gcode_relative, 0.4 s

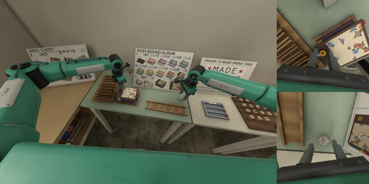R 564 -296 852, 1 0 -100, 99 15 1, 52. L 595 163 885, 0 0 -100, -74 -67 0, 28. Camera 132 4 1391, 64 4 -77, 6 -100 0

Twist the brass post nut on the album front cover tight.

T1 G91 G1 X0.0 Y0.1 Z0.0
T2 G91 G1 X-0.1 Y0.1 Z0.0 A0.0 B-0.4 C11.5 S28.1
